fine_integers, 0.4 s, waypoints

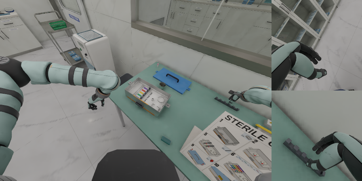R 475 -652 49, 0 1 -100, 70 -71 -1, 27, tips 13 19 105, 18 59 106, 4 59 106. L 387 204 134, 0 0 -100, 34 -94 0, 24, tips 12 -21 105, 18 -57 105, 4 -57 105. Base. Head 0 44. Camera 141 -2 581, 62 0 -78, 0 -100 0
47453,-65239,4928,-28994,-11909,36,2729,1262,1937,10458,1789,5929,10555,373,5922,10558,38736,20361,13431,-30897,-5405,4,2352,1221,-2129,10490,1797,-5739,10497,364,-5743,10508,0,0,0,14,7688

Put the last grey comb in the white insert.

47648,-65090,1313,-29065,-11924,-47,2741,1277,1922,10458,1786,5933,10553,376,5927,10555,38717,20403,13442,-30897,-5409,2,2313,1228,-2138,10491,1794,-5745,10495,362,-5740,10532,7,3,3,19,7686
